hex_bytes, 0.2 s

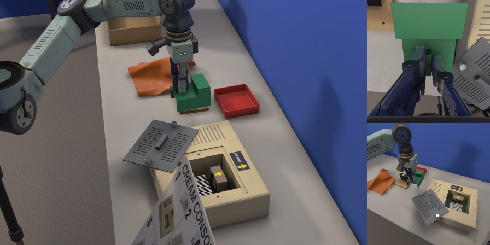R -37 764 1190, 0 100 0, 27 0 -96, 7. Camera 1706, -2 60 80, 100 4 0

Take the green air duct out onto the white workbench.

8067D6A86800800800FFF
